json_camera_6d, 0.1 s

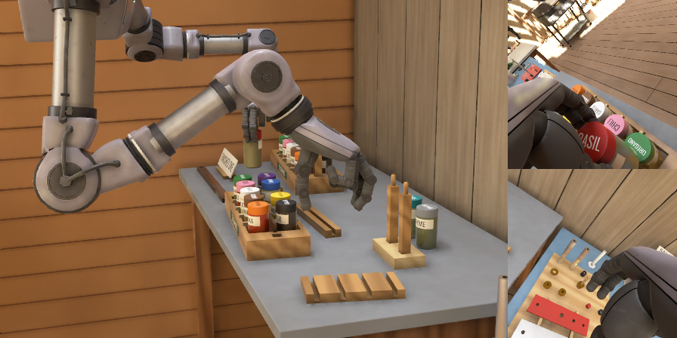R 119 48 1121, 3 97 24, 100 -5 8, 63, tips 14 8 124, 24 85 125, 5 85 126, -11 40 66, -27 38 59. L -4 -87 1911, 3 97 24, 16 -24 96, 40, tips 15 -18 124, 23 -73 125, 5 -73 125, -12 -43 55, -28 -40 50. Base. Camera 588, -3 -97 -24
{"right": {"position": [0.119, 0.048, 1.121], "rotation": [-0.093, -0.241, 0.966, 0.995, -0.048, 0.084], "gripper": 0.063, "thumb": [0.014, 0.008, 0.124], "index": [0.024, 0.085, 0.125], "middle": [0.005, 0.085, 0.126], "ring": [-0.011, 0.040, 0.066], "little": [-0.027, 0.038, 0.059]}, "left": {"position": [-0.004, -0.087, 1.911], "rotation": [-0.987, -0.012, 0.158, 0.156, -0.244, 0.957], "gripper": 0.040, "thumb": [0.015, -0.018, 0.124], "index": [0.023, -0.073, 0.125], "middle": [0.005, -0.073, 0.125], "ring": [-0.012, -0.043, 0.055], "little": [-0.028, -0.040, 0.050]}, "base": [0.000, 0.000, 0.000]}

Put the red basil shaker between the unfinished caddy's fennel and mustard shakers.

{"right": {"position": [0.118, 0.048, 1.121], "rotation": [-0.093, -0.240, 0.966, 0.995, -0.048, 0.084], "gripper": 0.063, "thumb": [0.015, 0.008, 0.124], "index": [0.024, 0.085, 0.125], "middle": [0.005, 0.085, 0.126], "ring": [-0.012, 0.040, 0.066], "little": [-0.027, 0.038, 0.059]}, "left": {"position": [0.006, -0.079, 1.888], "rotation": [-0.995, 0.049, -0.088, -0.097, -0.239, 0.966], "gripper": 0.026, "thumb": [0.017, -0.042, 0.118], "index": [0.022, -0.061, 0.122], "middle": [0.005, -0.060, 0.121], "ring": [-0.012, -0.042, 0.056], "little": [-0.027, -0.040, 0.051]}, "base": [0.000, 0.000, 0.000]}
